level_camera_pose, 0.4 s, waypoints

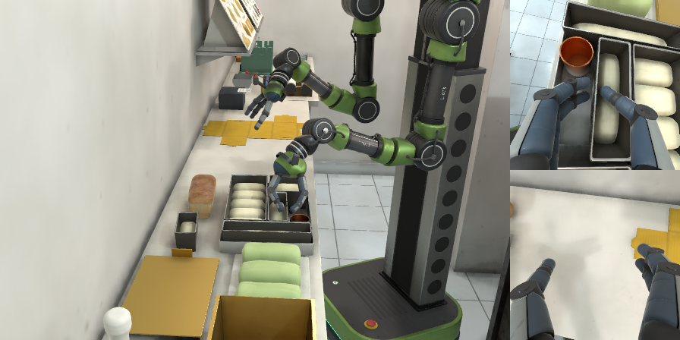R 1 588 1758, -56 82 -11, -19 0 98, 119, tips 0 -69 146, 12 68 147, -12 68 147. L 90 671 1269, -9 77 -63, -100 -9 3, 14, tips 0 17 145, 12 -15 146, -12 -15 146. Base. Camera 726, 0 41 91, 100 -1 0
R500647690444582489481500598119t500500500i500500500m500500500 L523668567491577437400491503014t500500500i500500500m500500500 B500500500

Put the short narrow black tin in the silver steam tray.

L522661567491577437400491503017t500501501i500499500m500499500
